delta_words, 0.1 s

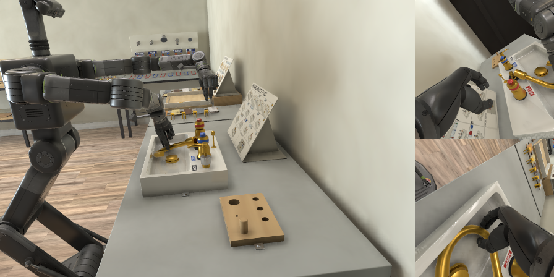R -211 466 1247, 31 92 -23, -19 29 94, 30, tips 15 24 124, 24 69 125, 6 69 125, -10 40 66, -22 39 59. L -18 267 1338, 9 94 -33, -25 34 91, 29, tips 15 -25 125, 23 -69 125, 7 -69 125, -10 -40 66, -21 -39 60. Base. Camera 519, -2 33 94, 100 6 0

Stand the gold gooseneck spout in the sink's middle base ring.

R right 1 tipaway 3 cw 1 tipleft 1 close 4t500505499i500498500m500498499r500500500l500500500 L right 0 close 1t500500500i500501500m500501500r500499499l500500500 B500500500
